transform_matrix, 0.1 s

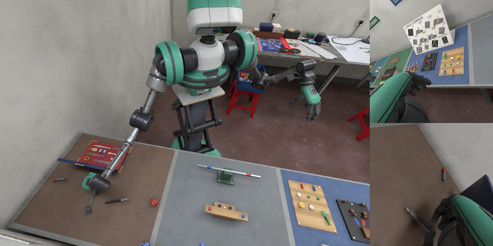R 250 -687 806, -25 16 -96, -56 -83 1, 10, tips 18 29 106, 18 64 108, 7 43 74, -10 40 66, -22 39 60. L 397 358 1086, 1 0 -100, -100 0 -1, 96, tips 15 12 123, 21 -106 124, 4 -106 125, -13 -107 122, -28 -104 102. Base. Camera 711 -427 1659, -61 28 -74, 40 92 2
right matrix: 0.792 -0.559 -0.246 0.250 -0.536 -0.829 0.159 -0.687 -0.292 0.006 -0.956 0.806; gripper: 0.010; thumb: 0.018 0.029 0.106; index: 0.018 0.064 0.108; middle: 0.007 0.043 0.074; ring: -0.010 0.040 0.066; little: -0.022 0.039 0.060
left matrix: 0.001 -1.000 0.007 0.397 -1.000 -0.001 -0.001 0.358 0.001 -0.007 -1.000 1.086; gripper: 0.096; thumb: 0.015 0.012 0.123; index: 0.021 -0.106 0.124; middle: 0.004 -0.106 0.125; ring: -0.013 -0.107 0.122; little: -0.028 -0.104 0.102
base: 0.000 0.000 0.000

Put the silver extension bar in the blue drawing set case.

right matrix: 0.790 -0.562 -0.245 0.249 -0.538 -0.827 0.160 -0.689 -0.292 0.005 -0.956 0.801; middle: 0.007 0.043 0.073; ring: -0.010 0.041 0.066; little: -0.021 0.039 0.060
